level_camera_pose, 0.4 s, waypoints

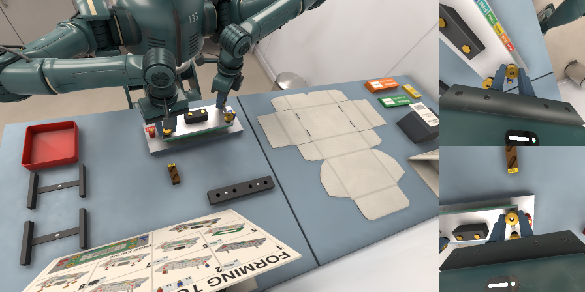R -71 506 373, 1 100 1, -88 2 -48, 26. L 87 505 505, 0 100 0, 41 0 91, 26. Base. Camera 1440, 13 83 54, 99 -16 0
R482626343501600501412502452026 L522626376500600500541500591026 B500500500

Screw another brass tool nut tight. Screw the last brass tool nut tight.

R482626343501600501410500545015 L522626376500600500598499519015
